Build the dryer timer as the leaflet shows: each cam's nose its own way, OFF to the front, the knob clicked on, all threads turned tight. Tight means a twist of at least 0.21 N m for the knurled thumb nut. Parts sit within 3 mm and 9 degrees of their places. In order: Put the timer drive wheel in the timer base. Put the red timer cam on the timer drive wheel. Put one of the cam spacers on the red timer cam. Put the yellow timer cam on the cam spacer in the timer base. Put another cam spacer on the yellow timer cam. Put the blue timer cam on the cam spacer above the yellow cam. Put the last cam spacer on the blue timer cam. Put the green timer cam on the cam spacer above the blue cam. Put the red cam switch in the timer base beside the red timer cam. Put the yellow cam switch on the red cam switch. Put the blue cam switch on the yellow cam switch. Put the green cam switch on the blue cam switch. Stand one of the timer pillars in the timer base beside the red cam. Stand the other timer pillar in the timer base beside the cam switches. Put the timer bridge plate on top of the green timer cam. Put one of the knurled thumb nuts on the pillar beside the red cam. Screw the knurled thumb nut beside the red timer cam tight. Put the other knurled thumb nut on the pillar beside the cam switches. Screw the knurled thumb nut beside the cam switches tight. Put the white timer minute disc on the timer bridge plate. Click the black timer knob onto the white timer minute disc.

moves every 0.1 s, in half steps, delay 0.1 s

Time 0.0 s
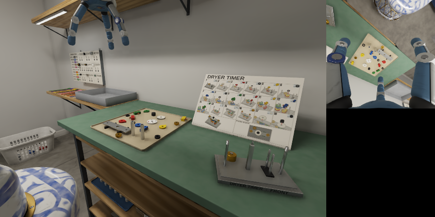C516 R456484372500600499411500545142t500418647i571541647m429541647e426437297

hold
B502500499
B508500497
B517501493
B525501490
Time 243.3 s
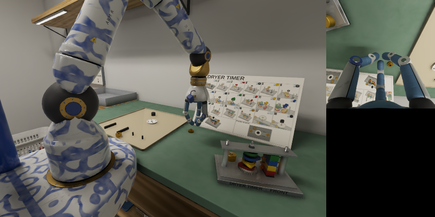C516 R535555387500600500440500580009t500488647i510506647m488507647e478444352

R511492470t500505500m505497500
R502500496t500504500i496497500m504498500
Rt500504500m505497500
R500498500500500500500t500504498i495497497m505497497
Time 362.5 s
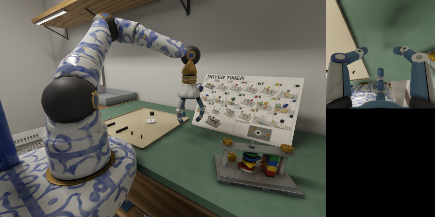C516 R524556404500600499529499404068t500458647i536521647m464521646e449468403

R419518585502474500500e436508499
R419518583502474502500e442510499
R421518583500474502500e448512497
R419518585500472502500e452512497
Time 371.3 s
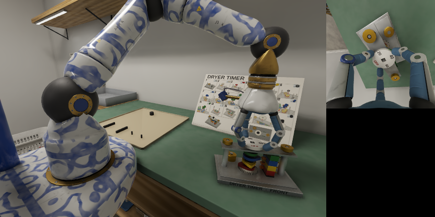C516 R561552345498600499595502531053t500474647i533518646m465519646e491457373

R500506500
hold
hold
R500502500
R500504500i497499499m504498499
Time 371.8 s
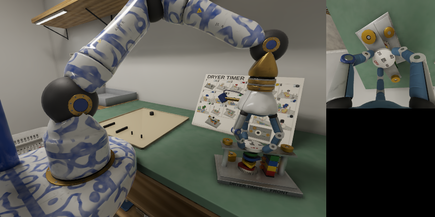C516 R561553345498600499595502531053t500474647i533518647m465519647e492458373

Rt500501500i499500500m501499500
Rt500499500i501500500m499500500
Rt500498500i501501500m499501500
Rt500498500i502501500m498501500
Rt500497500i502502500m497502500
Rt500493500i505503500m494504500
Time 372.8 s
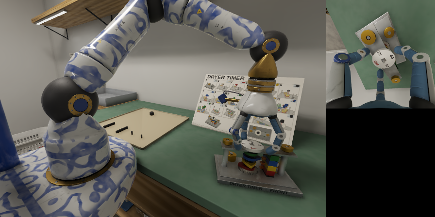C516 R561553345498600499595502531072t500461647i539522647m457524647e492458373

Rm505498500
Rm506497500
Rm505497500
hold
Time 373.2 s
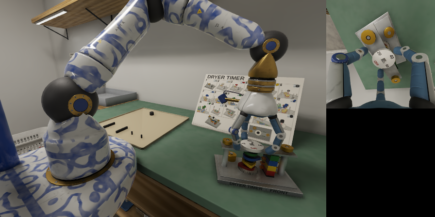C516 R561553345498600499595502531069t500459647i536521647m461522647e492458373

Rm503498500
Rm503499500
R500498500
R500486500m503500500
R498472504
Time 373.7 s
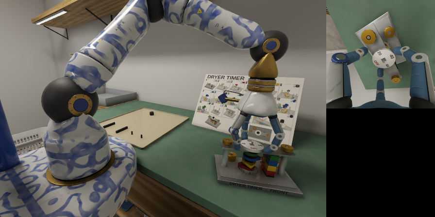C516 R561552345498600499595502531067t500459647i536521647m464520647e492458373

R490460514m501500500
R481452530t500503500i498498500m503498500e464482509
R465468559t500509500i493496500m507496500
R451494583t500512500i489494500m511494500
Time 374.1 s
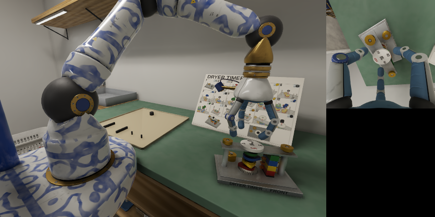C516 R558544350499600499595502531064t500460647i535520647m466520647e487455373

R444508595t500512500i489494500m510494500
R440512601t500506500i495497500m505497500e440492529
R440514603t500504500i496497500m503498500e443498531
R440516605t500504498i495497498m505497498e444500527
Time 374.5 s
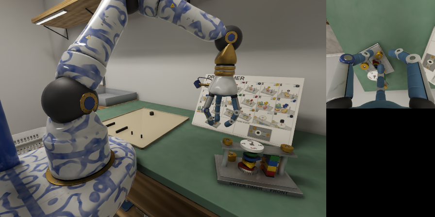C516 R545546372499600498595501531040t500473647i525514647m476514647e473451379

R438516605502502502500t500501500i498499500m501499500e446502523
R438516603e450504523
R438516605e452508525
R438514605e452512527
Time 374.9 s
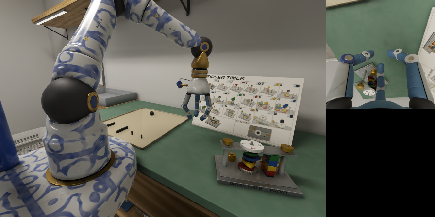C516 R531549395499600499595502530036t500474647i523513647m478513647e461452384

R438514605e454516529
R438516603502502500500
R440516603
R440514603
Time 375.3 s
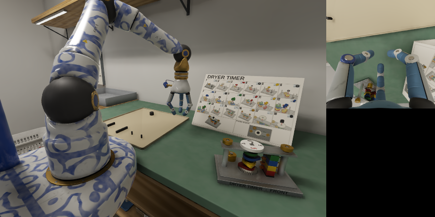C516 R516553421499600499596501529036t500474647i523513647m478513647e448457393

R438514605e465532533
R438514605e467536535
R438514603e473538532
R438514603e477542532
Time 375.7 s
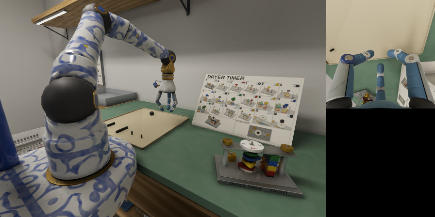C516 R502557444499600499596501529036t500474647i523513647m478513647e441465400

R440514603
R440516605502502500500
R442514601
R446514591
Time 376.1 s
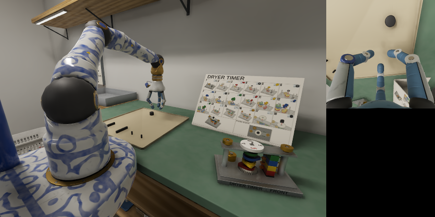C516 R490560464500600498596501528036t500474647i523513647m478513647e438473406

R459516571
R475518548
R488518526
R498514510
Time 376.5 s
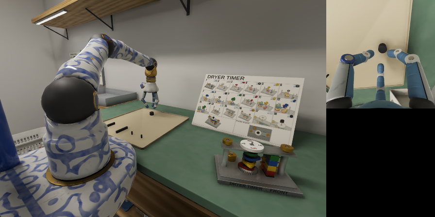C516 R481564479499600499596501528036t500474647i523513647m478513647e439484412

R500510502
hold
hold
hold
hold
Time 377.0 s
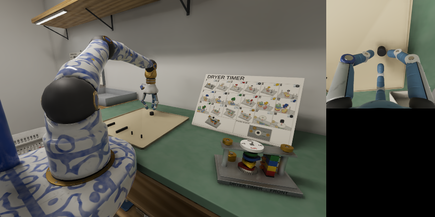C516 R481566479499600499596501528036t500474647i523513647m478513647e439484412

R500510500e494510504
R500518502
R500526502
R500530502
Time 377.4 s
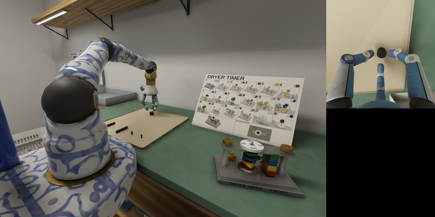C516 R481568479499600499596501528036t500474647i523513647m478513647e439486413

R500526500
R500518500
R500510500
hold
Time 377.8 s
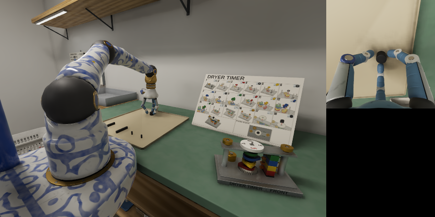C516 R481574479499600500596501528036t500474647i523513647m478513647e439488414

hold
Rt500503500i497498500m503498500
Rt500505500i495497500m505497500
Rt500505500
Rt500505500i495497500m505497500
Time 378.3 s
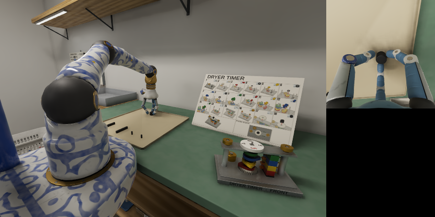C516 R481574479499600500596501528029t500478647i520511647m481511647e439488414

Rt500505500i495497500m505497500
Rt500505500i499500500m501500500
Rt500502499i497499498m503499498
Rt500504497i493496496m508496496
Rt500507496i488493494m512493494
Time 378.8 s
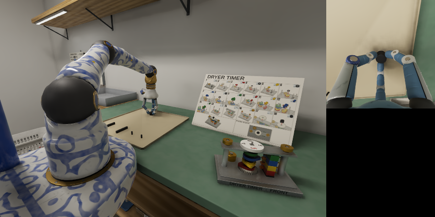C516 R481574479499600500596501528024t500482647i518510647m482510647e439488414

Rt500508496i487493494m513493494
Rm512493494
hold
Ri488494495
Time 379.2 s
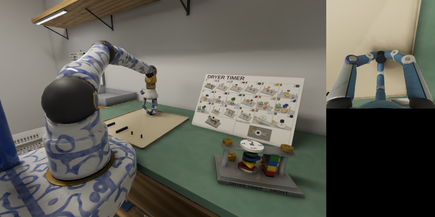C516 R481574479499600500596501528021t500482646i517509646m484509647e439488414

Rm512494494
hold
R500498500
R500488498t500506498i490495496m510495496
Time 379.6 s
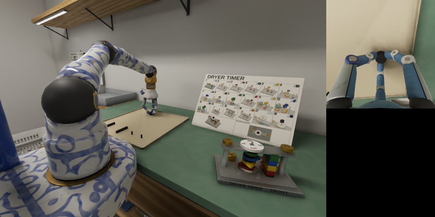C516 R481574479499600500596501528021t500482646i517509647m484509647e439488414

R504474494i491496496m509496496
R514462478t500505498i492496496m508496496
R527456458i492497497m508497497
R543466431i493497497
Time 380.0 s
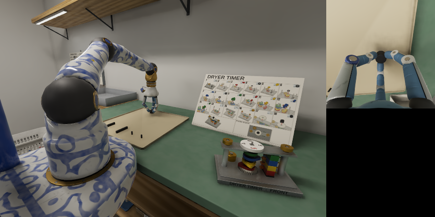C516 R483569477499600500596501528022t500482646i517509647m483509647e439484412

R556476409t500504498m507497497e497448470
R560482401
R562482397
R564482397498500498500
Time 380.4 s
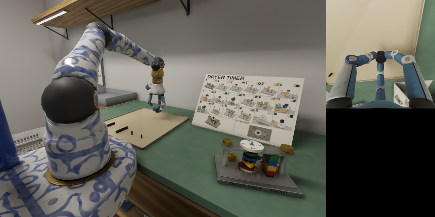C516 R495562456499600500596501528022t500482646i517510647m483509647e440470404

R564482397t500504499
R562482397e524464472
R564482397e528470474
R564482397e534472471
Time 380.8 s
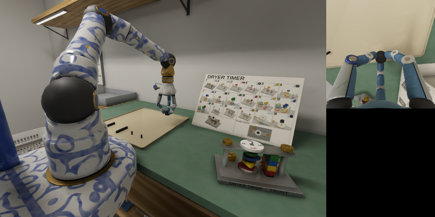C516 R507559436500600500596500528022t500482647i517510647m483509647e444462398

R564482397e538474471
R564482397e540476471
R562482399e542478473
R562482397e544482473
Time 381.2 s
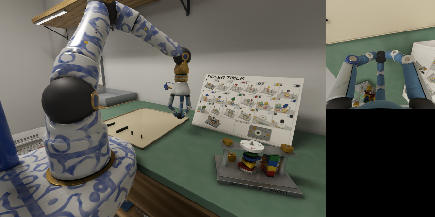C516 R521555414500600500596500528022t500482647i517510647m483509647e452456391

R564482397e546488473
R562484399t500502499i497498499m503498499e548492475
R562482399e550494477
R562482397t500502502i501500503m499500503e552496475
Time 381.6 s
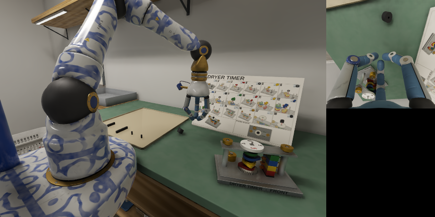C516 R537551388499600500596501528009t500486645i510506644m490506644e466452384

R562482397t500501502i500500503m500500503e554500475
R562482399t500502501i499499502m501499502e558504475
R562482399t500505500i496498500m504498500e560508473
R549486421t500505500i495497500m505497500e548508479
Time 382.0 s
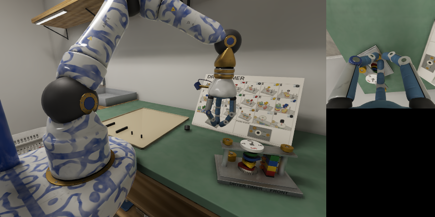C516 R549547369499600500596501528009t500487647i511506647m489506647e475453379

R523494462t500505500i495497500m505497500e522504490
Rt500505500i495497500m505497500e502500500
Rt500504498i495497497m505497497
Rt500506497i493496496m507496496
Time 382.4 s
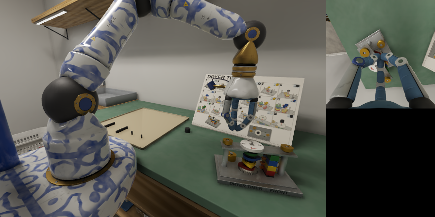C516 R555545358499600500596501528000t500492648i507504648m493504648e482454376

R500498502t500506497
R496496508
R490498520t500505498i494497497m506497497
R481508542t500497499i501500498m499500498
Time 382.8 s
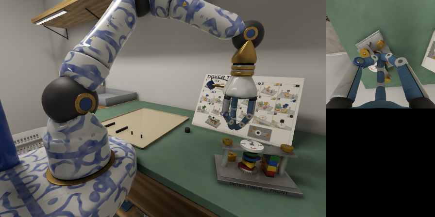C516 R554545360499600500596501528000t500493647i506504647m494504647e480453377

R473518566t500487499i511506499m489506499
R464526589t500483499i515509499m485509499
R456530603t500485500i514508500m486508500e459510539
R454532609e459514541
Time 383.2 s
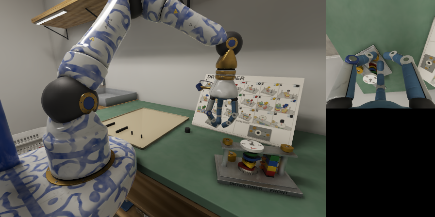C516 R548549375499600499596501528023t500479646i516510646m484509646e475454381

R454532609e461516539
R454532609502500500500e463518539
R454532607e467522537
R456530603e469524537
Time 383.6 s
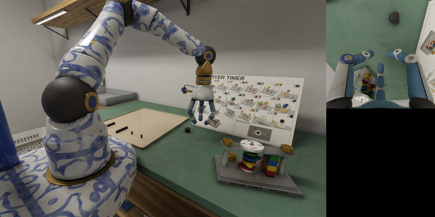C516 R538557400500600499596500528035t500474646i522513646m478513646e466457390

R462528593e475526532
R471528569e482522526
R481526544
R490520522
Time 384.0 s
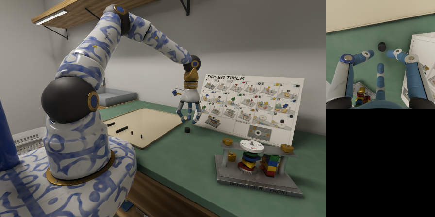C516 R530564418500600499596500528036t500474646i522513646m478513646e460464399

R496516508
R500510500
hold
hold
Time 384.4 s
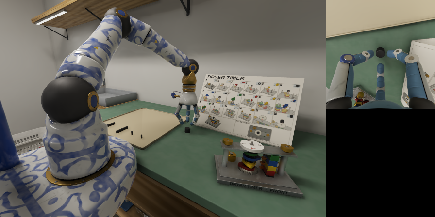C516 R529566419500600500596500528036t500474646i522513646m478513646e460465399

hold
R500500500
R500502500
R500510496
R500520494
R502528496
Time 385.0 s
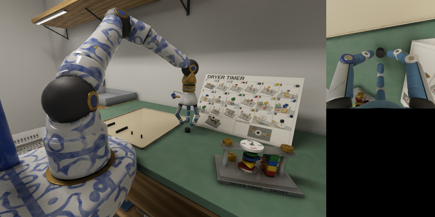C516 R529567419500600500596500528036t500474646i522513646m478513646e461465400

R502530496
R500524496
R498518498
hold
